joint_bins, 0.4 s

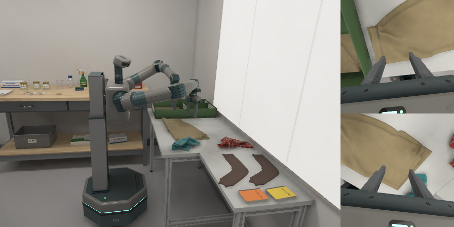R joints 112 34 -103 97 108 -87 32, 617 -177 945, 0 0 -100, 48 -88 0, 70. L joints 119 24 -107 111 113 -77 80, 522 65 943, 0 0 -100, 0 -100 0, 70. Torso joints 565. Base. Camera 65 -1869 1536, 21 93 -31, 98 -20 4

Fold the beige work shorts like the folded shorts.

119 123 134 121 121 126 69 140 128 122 126 132 127 134 136 139 128 128 128 128
